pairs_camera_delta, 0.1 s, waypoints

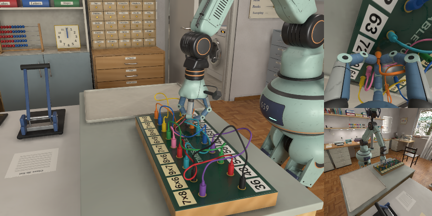R 100 45 906, -1 93 37, -97 8 -22, 9, tips 0 -12 131, 12 7 131, -10 6 132. Base. Camera 436, 0 -93 -37

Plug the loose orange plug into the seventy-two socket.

position x=+0 y=+8 z=+2 rotation rx=+0.6 ry=-0.4 rz=+0.1 grip=-2 thumb thumb_x=+0 thumb_y=+19 thumb_z=-13 index index_x=-23 index_y=-14 index_z=-21 middle middle_x=+23 middle_y=-13 middle_z=-22 | base forward=+0 left=+0 turn_left=+0.0
